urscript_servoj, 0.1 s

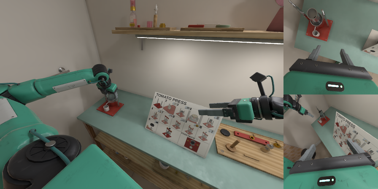R joints 56 24 -30 119 -96 87 12, 510 -16 385, 13 81 -58, 91 -33 -25, 110. L joints 63 95 -55 126 -103 87 46, 445 522 270, 29 22 -93, 27 -95 -14, 68. Torso joints 630. Base. Camera 126 52 657, 67 45 -58, 56 -83 0
servoj([0.9848, 0.4187, -0.5189, 2.0795, -1.6746, 1.5136, 0.2117]) # right
rq_move(0) # right
servoj([1.1063, 1.6630, -0.9621, 2.1943, -1.8011, 1.5209, 0.7978]) # left
rq_move(97) # left
set_torso([0.630])
set_base([0.000, 0.000, 0.0000])

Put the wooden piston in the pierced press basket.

servoj([0.9846, 0.4191, -0.5182, 2.0804, -1.6739, 1.5135, 0.2118]) # right
servoj([1.1064, 1.6632, -0.9618, 2.1952, -1.8013, 1.5220, 0.7987]) # left
set_base([0.013, -0.044, 0.0003])
